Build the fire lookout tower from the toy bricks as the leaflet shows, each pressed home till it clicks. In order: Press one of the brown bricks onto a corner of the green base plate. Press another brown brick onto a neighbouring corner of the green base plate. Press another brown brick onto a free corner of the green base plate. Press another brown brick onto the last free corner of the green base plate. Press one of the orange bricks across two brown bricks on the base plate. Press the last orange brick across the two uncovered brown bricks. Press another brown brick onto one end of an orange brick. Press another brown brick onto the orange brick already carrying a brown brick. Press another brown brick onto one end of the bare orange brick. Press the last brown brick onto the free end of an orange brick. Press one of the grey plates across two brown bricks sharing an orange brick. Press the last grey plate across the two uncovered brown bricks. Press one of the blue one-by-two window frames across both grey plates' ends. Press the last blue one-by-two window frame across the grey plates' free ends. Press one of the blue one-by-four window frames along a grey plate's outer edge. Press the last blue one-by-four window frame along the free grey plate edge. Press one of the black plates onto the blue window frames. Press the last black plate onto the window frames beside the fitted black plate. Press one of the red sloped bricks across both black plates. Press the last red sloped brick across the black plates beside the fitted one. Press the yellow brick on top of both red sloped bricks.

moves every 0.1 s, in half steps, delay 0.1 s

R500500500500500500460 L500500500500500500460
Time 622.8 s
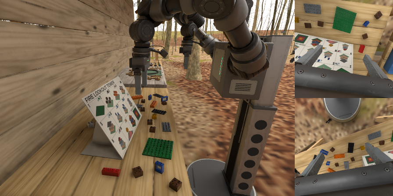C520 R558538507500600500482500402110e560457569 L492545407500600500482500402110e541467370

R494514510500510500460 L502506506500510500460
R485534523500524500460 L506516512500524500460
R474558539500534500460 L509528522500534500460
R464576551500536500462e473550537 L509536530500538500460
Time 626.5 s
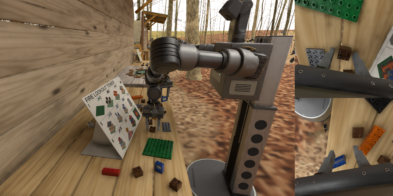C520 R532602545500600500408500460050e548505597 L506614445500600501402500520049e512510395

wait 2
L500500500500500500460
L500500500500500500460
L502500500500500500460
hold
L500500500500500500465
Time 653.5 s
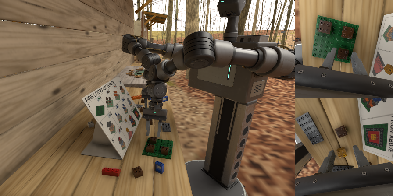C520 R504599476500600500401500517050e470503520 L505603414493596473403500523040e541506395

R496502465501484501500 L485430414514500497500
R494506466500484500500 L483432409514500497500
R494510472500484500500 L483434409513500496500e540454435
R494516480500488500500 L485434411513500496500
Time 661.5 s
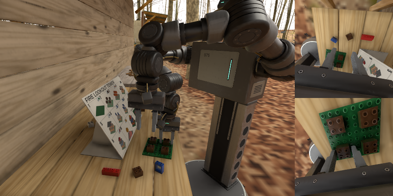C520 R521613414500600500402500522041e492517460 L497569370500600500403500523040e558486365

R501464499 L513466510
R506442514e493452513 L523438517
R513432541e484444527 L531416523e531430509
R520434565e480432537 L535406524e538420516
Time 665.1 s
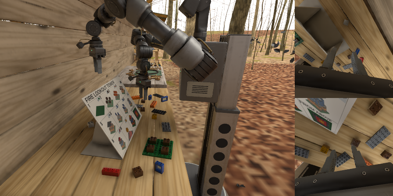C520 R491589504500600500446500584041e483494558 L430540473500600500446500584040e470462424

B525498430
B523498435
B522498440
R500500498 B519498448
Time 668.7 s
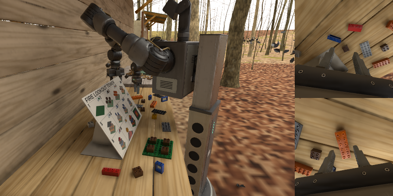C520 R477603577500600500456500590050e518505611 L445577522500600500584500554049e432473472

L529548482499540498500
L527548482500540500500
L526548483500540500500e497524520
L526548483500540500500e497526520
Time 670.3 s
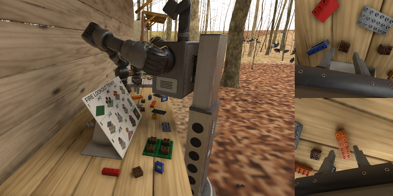C520 R477605577499600500456500590050e518506611 L456605515500600500598500479049e426494480

R501548502 L499544503
R502526499500500500500 L502524499
hold
hold
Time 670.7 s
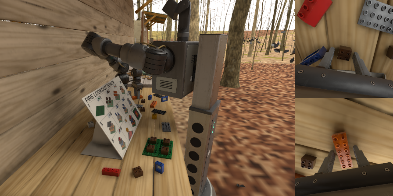C520 R477615577500600500456500590050e516514611 L456614515500600500596500471049e425504482

hold
L498500501
R501500502500500500460 L500500500500500500460
R500498500500500500460 L500500500500500500460
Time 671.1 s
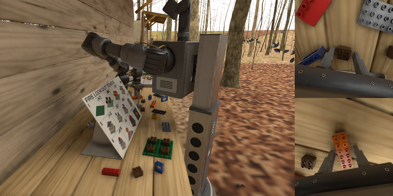C520 R477615577500600500456500590050e516514611 L456614515500600500596500471049e425504482

R500498500500500500460 L500500500500500500460
R500500500500500500469 L500500500500500500460
L500500500500500500469
R500500500
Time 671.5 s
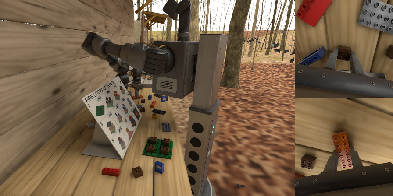C520 R477615577500600500456500590031e516514611 L456614515500600500596500471031e425504482

R500488500 L500486500
R500466500 L500460500
R500444500 L494432507
R501430497 L486414519
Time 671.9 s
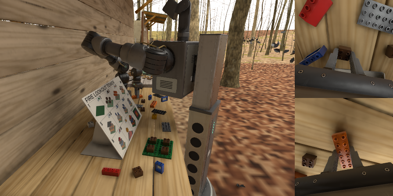C520 R477612577500600500456500590031e517512612 L456611515500600500596500471030e425501481

R502434499 L468424539
R500444500 L446450565e518464508
R498464501 L435476578
R498484501e500480496 L433486581
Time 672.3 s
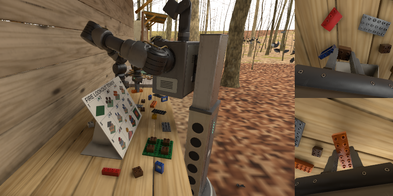C520 R477599577500600500456500590031e519503612 L450597522500600500596500471030e427490479

L446494565
L460508546
L478514526
L489510511
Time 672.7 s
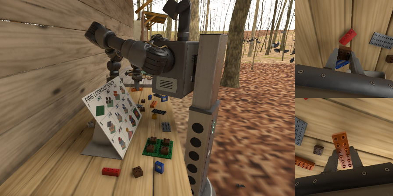C520 R477597577500600500456500590031e519500611 L439596536500600500596499471030e430492485

hold
hold
hold
hold
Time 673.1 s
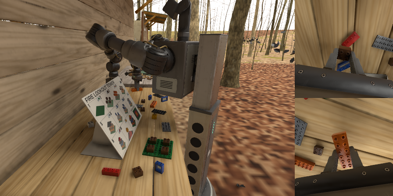C520 R477597577500600500456500590031e519500611 L438597537500600500596500471030e430493486

hold
B495500498
B485500494
B474500489
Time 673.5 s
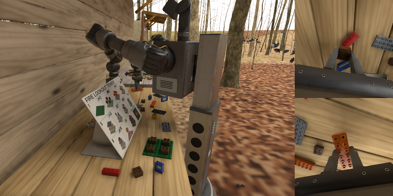C520 R478598577500600500456500590031e520500611 L439597537500600500596500471030e431493485

B465501484
L506494498501500502500 B456501480
L504498500 B448501479
B441501477
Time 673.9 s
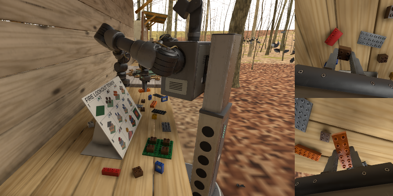C520 R496597570500600500460500592031e537500604 L455597533500600500594500467030e442493482

R504496498 B436502475
B433502474
B431502474
B432502475
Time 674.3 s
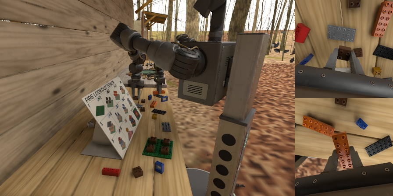C520 R526597558500600500467500594031e568500589 L482597523500600500592500460030e465493475

B434502475
B437501477
B442501479
B448501480
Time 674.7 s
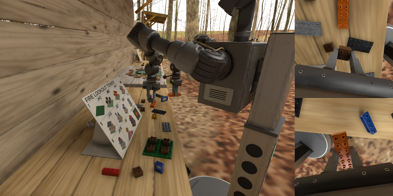C520 R554597543500600500474500597031e599500571 L508597512500600500588500453030e488493464

B456501482
R496502501 B465501487
R496502501 B476501491
B486500496
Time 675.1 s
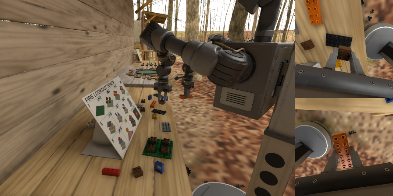C520 R572597532500600500479500598031e620500557 L525597504499600500586501449030e503493456

B495500501
B500500508
B501500517
B500500528
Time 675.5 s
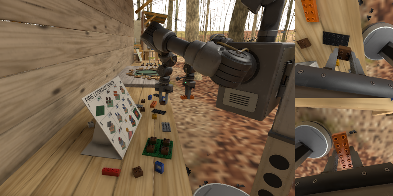C520 R572597531500600500478500598031e622500554 L525597501500600500586500450030e505493454

L499498496 B500500539
R498498497 B500500548
L496500498 B500500556
B500500563
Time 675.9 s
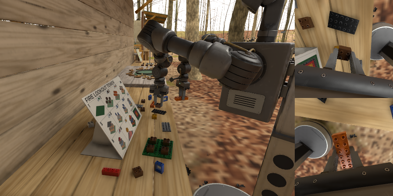C520 R558597523500600500466500594031e607500553 L515597488500600500592500461030e502493440

R499500498 L499500498 B500500569
B500500575
B500500578
B500500580
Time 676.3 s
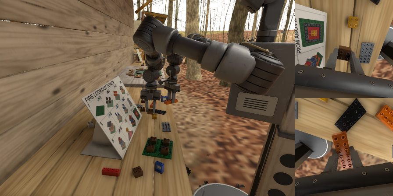C520 R537597506500600500447500585031e579500546 L502597463500600500598500481030e499493415

B500500580
B500500581
L502498498 B500500578
B500500576
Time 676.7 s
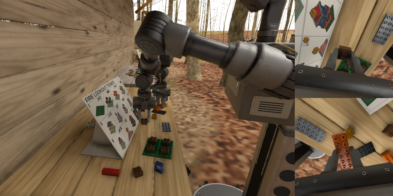C520 R517597482500600500428500570031e549500531 L493597432500600500600500505030e502493384

B500500572
B500500565
L500500502 B500500556
B500500550
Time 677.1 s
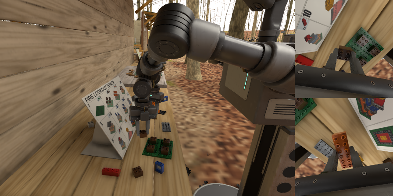C520 R506597459500600500416500554031e526500512 L493597404500600500597500525030e512493359

R502500502 B500500540
B500500531
B500500520
R501500502 B500500510
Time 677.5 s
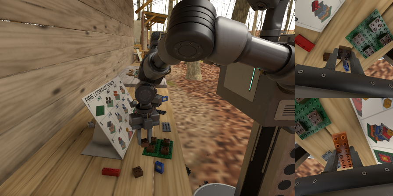C520 R501597445500600500410500544031e514500499 L495597390500600500593500536030e520493345

R501500504 L501500504
hold
hold
hold
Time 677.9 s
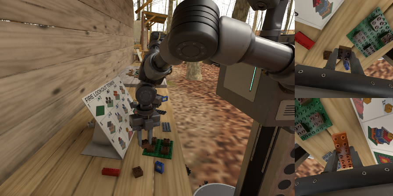C520 R501597444500600500410500543031e513500497 L495597389500600500593500537030e521493343

hold
R509500484500496500500 L504482485
R516500467500492500500 L506464471
R523500448500490500500 L510444453
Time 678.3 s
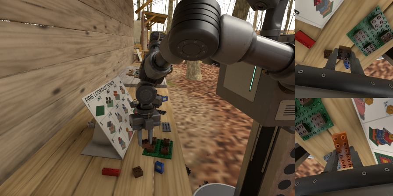C520 R502597443500600500409500541031e513500497 L495595387500600500593500537030e521492342

R529500438500490500500 L513434441
R533502430500490500500 L515426436
R536502427500490500500 L514426437
R536502425500490500500 L513432441
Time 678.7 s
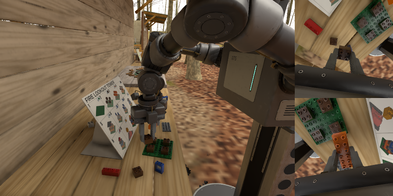C520 R508598430500600500406500535031e511501486 L498582376499600500593500537030e526482331

R536502425500490500500 L511440447
R534502427500490500500 L510454459
R533504430498490499500 L507466469
R529512438498490499500 L503480484
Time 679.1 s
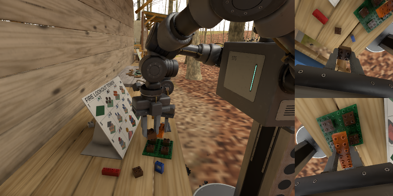C520 R515598415500600501404500528031e511502471 L500570366500600500593500537030e533474321

R523522450499492502500e506514445 L502492494
R513532470499494502500e505516460
R508536488500494500500e500522479 Le501496502
R502526499
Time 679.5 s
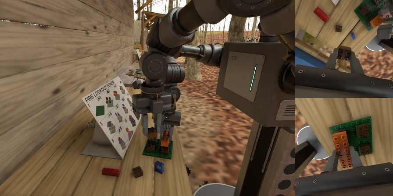C520 R519603406500600500403500523031e512505460 L500569364500600500593500537030e535472319

hold
hold
hold
hold
hold
